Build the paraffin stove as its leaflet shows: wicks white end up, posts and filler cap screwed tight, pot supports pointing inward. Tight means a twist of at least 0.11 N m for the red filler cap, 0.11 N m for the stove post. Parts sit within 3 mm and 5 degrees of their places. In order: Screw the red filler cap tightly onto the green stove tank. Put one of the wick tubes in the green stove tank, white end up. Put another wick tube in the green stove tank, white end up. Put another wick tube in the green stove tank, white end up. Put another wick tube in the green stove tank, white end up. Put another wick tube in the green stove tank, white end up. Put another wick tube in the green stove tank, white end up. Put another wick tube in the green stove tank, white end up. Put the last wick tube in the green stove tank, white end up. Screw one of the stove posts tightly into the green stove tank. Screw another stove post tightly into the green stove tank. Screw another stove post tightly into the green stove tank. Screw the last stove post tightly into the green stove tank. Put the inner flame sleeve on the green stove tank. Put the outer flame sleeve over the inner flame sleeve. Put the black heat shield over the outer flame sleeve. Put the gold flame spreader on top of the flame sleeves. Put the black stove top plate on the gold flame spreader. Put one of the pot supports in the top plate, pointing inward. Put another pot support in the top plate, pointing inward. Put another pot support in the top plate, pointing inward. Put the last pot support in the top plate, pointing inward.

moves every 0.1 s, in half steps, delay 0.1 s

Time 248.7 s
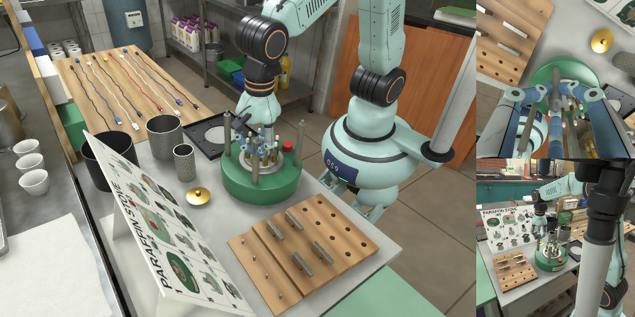C540 R511608390500600500454500589011t500487645i512506646m488507645e575517442

R500500502500542500500
R500500502500544500500
R500500502500542500500i467489476m526479477
R498500502500532500500
R498500502500522500500
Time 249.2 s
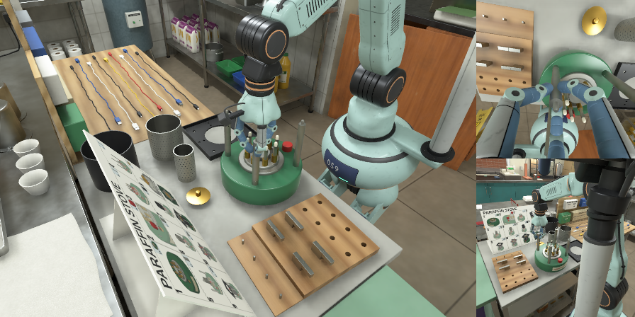C540 R511608390500600500488500599011t500487645i513504646m489509645e575517442

R500500500500498500500
Ri466491476m525477478
hold
hold
hold
R500500502500514500500
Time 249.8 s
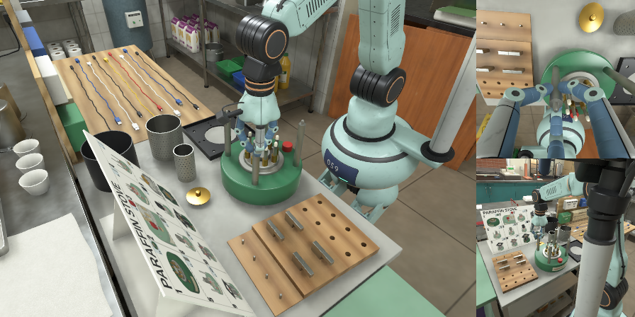C540 R511608390500600499492500600011t500487645i513505646m489508645e575517442

R500500502500528500500i466491476m525477477
R500500500500534500500
R500500500500498500500
Rt501523486i465493476m524475477
hold
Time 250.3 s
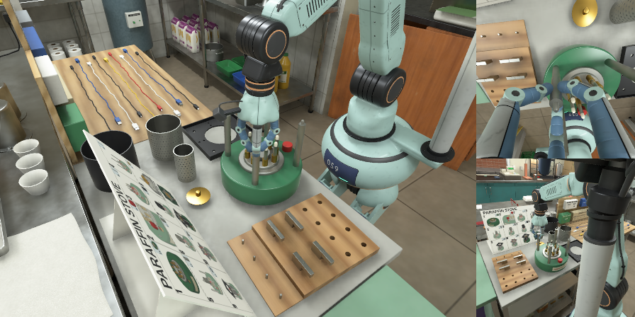C540 R511608390500600499504501600011t500487645i513504646m489509645e575517442

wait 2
Rt501520488i469493480m522478480
R500498500t500509496i487496494m510491494
R500496500t500499500i501500500m499500500
R500494500t500497500i502501500m498501500
R500488500t500496500i503503500m496502500
R500476502
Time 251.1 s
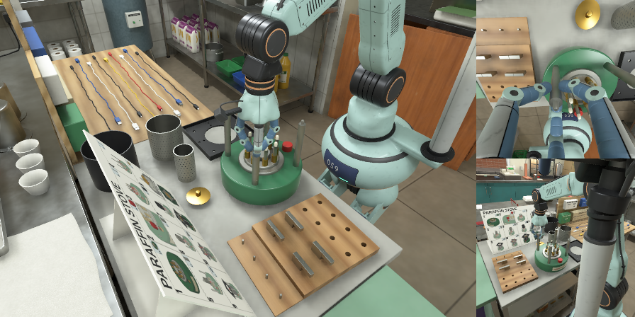C540 R511608390500600499501501600017t500484646i515506646m486510646e575516442

R498454502t500498500
R490434505t500498500i502502500m498500500
R469422514t500498500i502502500
R446424526t500493500i505504500m494502500
R421460541t500482500i515510500m484508500
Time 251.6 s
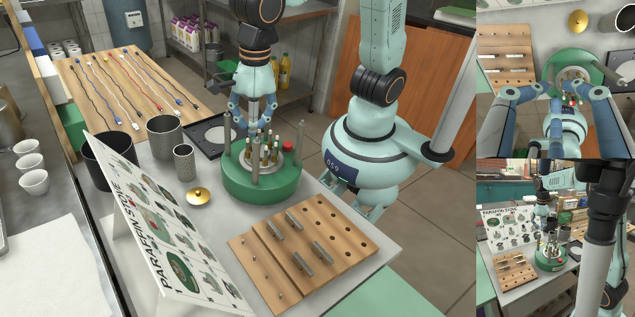C540 R507591393499600499501501600024t500480646i518509646m483511646e577516444

R402502549t500476500i520513500m479511500
R392534555
R394552553t500491500m490505500
R400566551
R407576548
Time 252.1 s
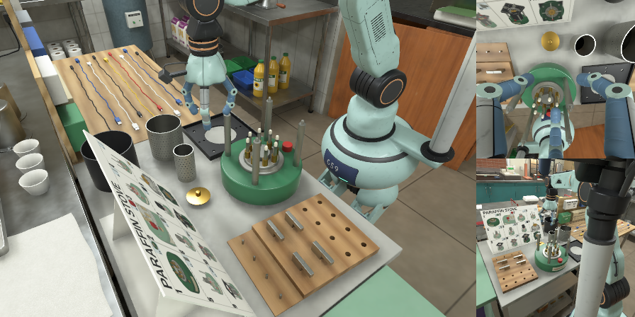C540 R481596406501600499501501600072t500456646i538522646m462522646e561523441

R417584542
R434584534
R456578523
R475564512
R490542505
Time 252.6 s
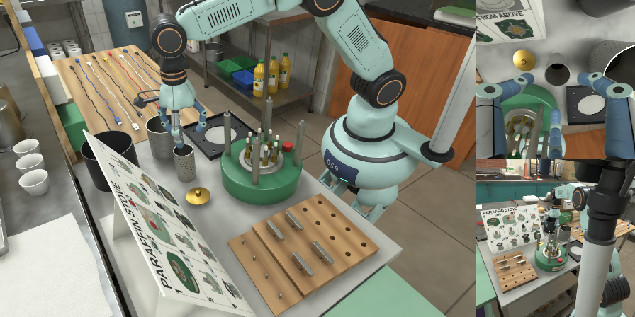C540 R463616415500600500501500600073t500456646i539522646m461522646e544535441

R498526502
R500512500
hold
hold
hold
R500514498
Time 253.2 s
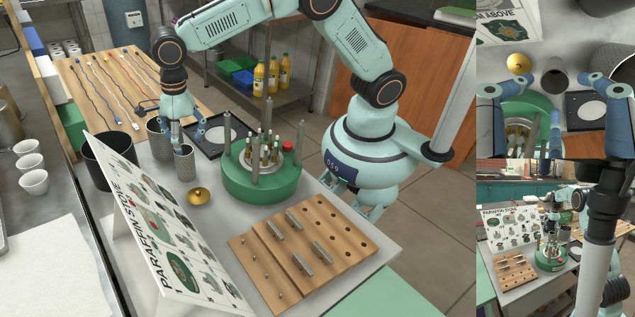C540 R462621416500600500501500600073t500456646i539522646m461522646e542536441

R500526498
R502532498
R500530500
R500530500
R500528500t500505500i496497500m504498500
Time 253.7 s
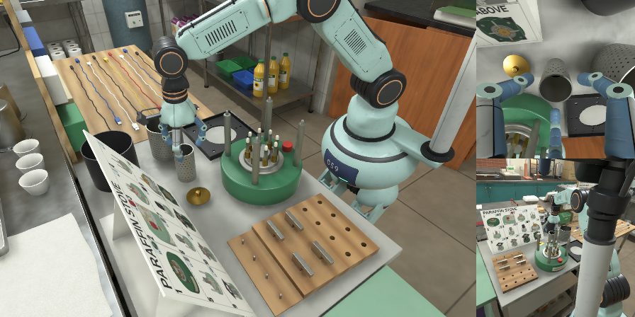C540 R462628415500600500501500600073t500456646i539522646m461522646e541538440

R502522500
R500516500m504498500
R500510500t500504499i495497499m506497499
Rt500500501i499500500m501500500
hold
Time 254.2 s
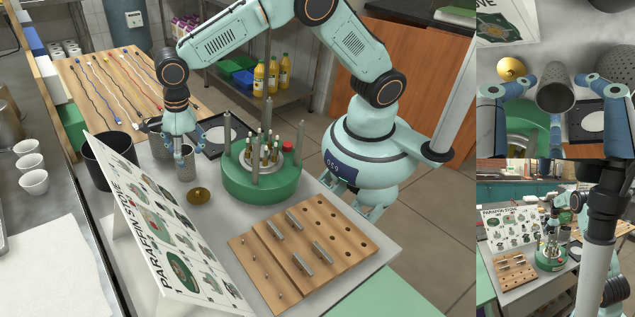C540 R462633415500600500501500600063t500461646i534519646m466520646e540539440

Rt500504501i496498501m503498501
Rt500506500
Rt500506499
Rt500506500i495497500m504498500
Rt500501500i499499500m505497500
Rt500503499i496497499m504498499
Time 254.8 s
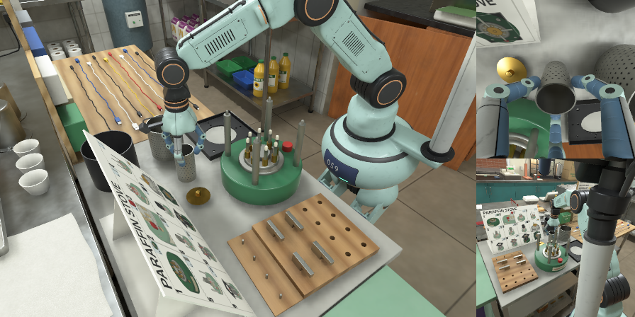C540 R462633415500600500501500600053t500466647i530517647m470517647e540539440

Rt500509497i488493496m511494496
Rt500515495i480489492m517490493
Rt500517494i479488491m519489492
hold
hold
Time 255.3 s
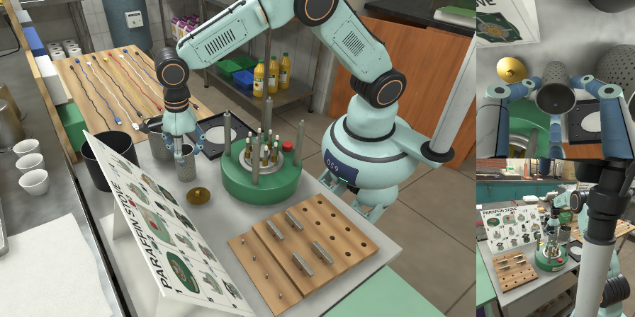C540 R462633415500600500501500600050t500468646i529516647m471516646e540539440

R500492500t500515495
R500480500
R500454500
R500428500
R502402500
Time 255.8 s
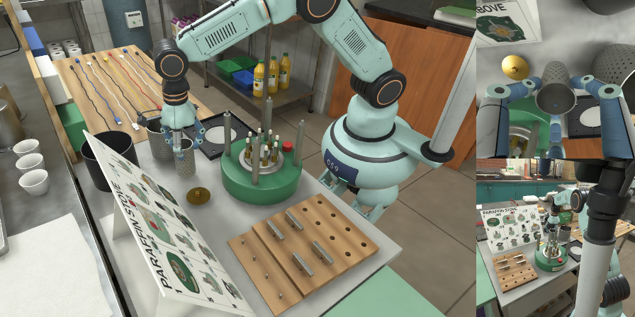C540 R462624415500600500501500600050t500468646i528516647m471516646e542537440

R506384498500498498500
R516374499
R526376500
R542382499
R560388498
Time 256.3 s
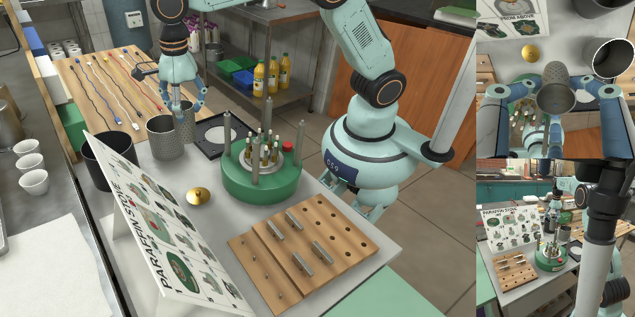C540 R467595415500600499500501600050t500468646i528516646m471516646e548531442

R580404497
R596420497
R610444498
R621464496
R621492496
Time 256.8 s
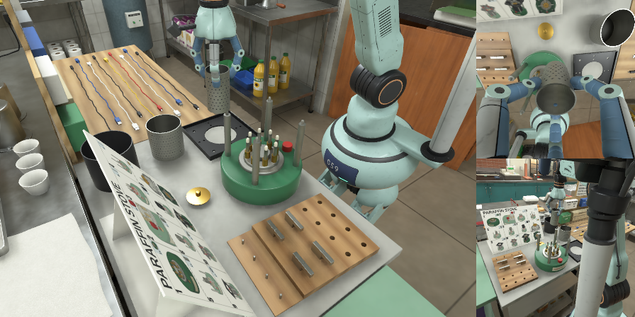C540 R492573415500600499500501600050t500468646i528516646m471516646e569518447

R612522498
R588554498
R560576498
R534576498
R516564499
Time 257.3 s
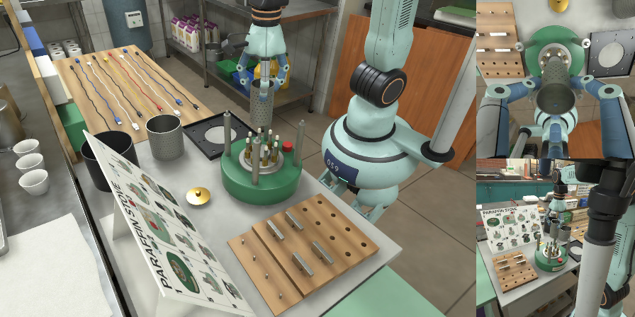C540 R515585414500600500500500600050t500468646i528516646m471516646e591511454

R506542500
R502524500
R500512500
R500504500
hold
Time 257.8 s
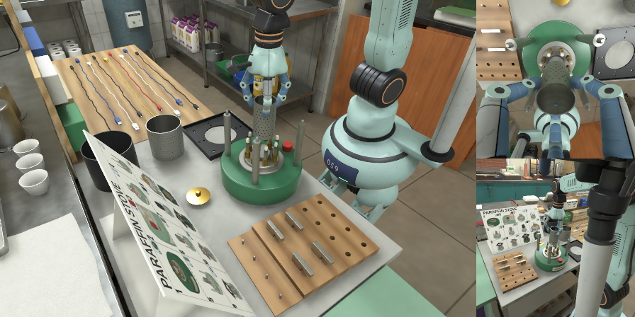C540 R517593414500600500500500600050t500468646i528516646m471516646e590511454

hold
R498508502
R496520502
R498530500
R500538500
R500542500
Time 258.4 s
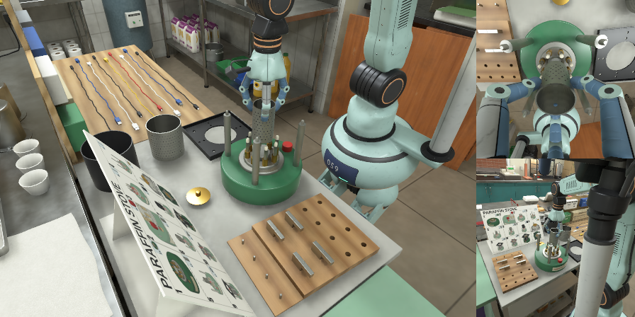C540 R516597414500600500500500600050t500468646i528516646m471516646e589511454

R500540500
R500532500
R502524500
R502512500
R500504500
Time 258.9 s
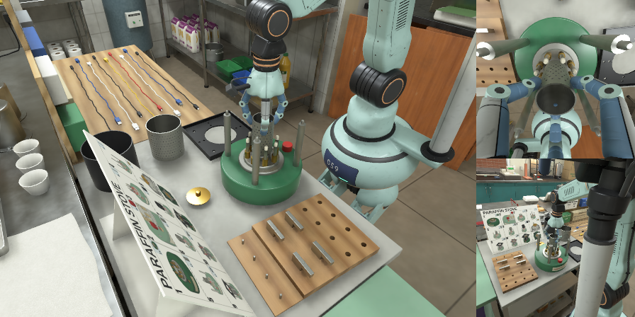C540 R516607414501600500500500600050t500468646i528516646m471516646e587511452

hold
hold
hold
R500504500
R500508500
R500510500
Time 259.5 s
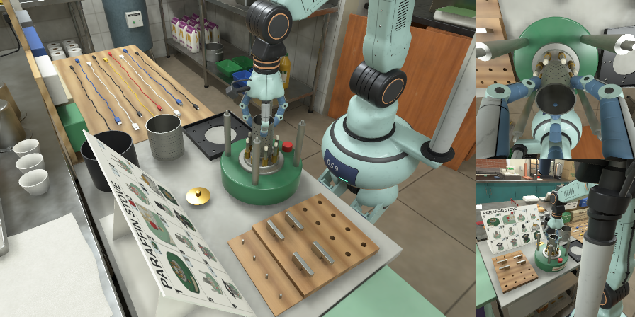C540 R516608414500600500500500600050t500468646i528516646m471516646e586512452

R500510500
R500512500
R500512500
R500510500
R500508500
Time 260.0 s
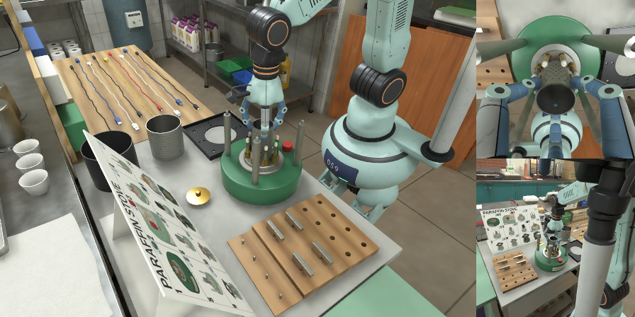C540 R516611414500600500500500600050t500468646i528516646m471516646e585512452

R500506500
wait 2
Rt500508498i490494497m510495497
R500500500t500501500i499500500m501500500
R500498500t500498500i502501500m498501500
R500496500t500496500i503502500m497502500
R500490500t500491500i508504500m492504500
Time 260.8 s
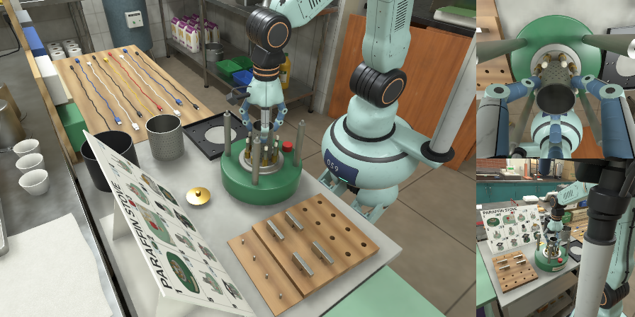C540 R516612414500600500500500600054t500466647i530518647m469517647e585512451

R498478502t500491500i507504500m493504500
R496454502t500495500m496503500
R488432505i502501500
R461420515
R432422529t500494500i505503500m495503500
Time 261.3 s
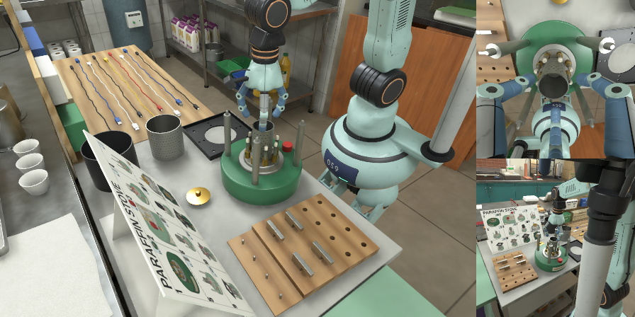C540 R514600415500600499500501600070t500457647i537521647m463521647e588511453

R405454540t500482500i515509500m484509500
R386486548502500500500t500477500i523513500m477513500
R380514550t500481500
R380530552t500489499i510506499
R380542552
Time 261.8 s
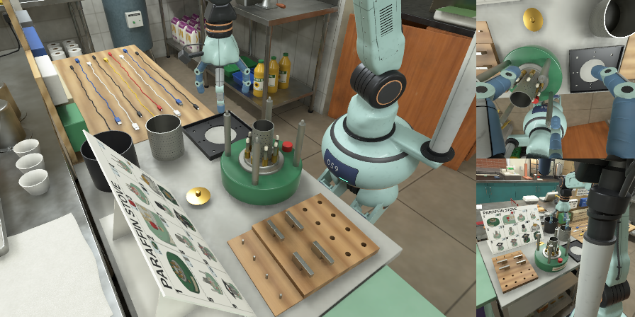C540 R484594428501600500500500600121t500432647i560534647m441534647e566519449

R384546550t500498500
R386550550
R388554549
R397560545
R407564542
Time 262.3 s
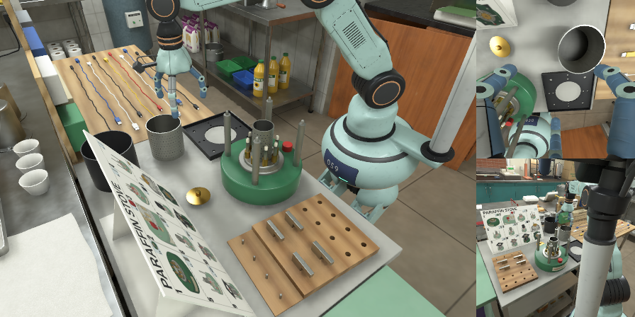C540 R457605440501600500500500600124t500430647i560535646m440535647e544532450

R430560531
R455552519
R477538508
R492526505
R498514502
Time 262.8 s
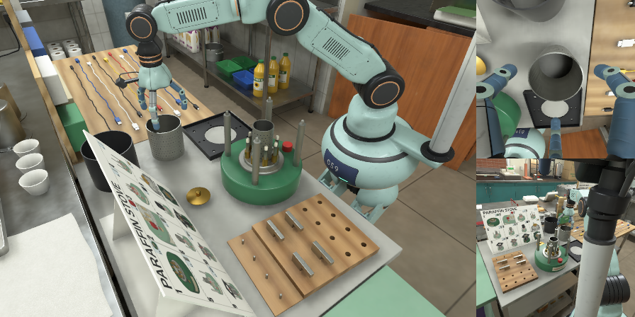C540 R443618446501600500500500600124t500430647i560535646m440535647e529549453

hold
hold
hold
R500514500
R500530498
R500538498
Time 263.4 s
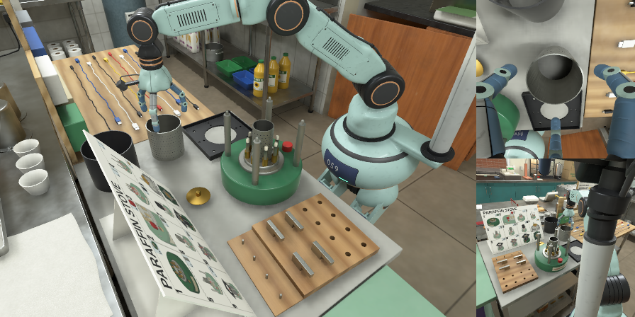C540 R443620446500600500500500600124t500430647i560535646m440535647e529549453

R500538498
R500536500
R500534500t500506500i495497500m504498500
R500526500
R500520500t500501500i499499500m501500500
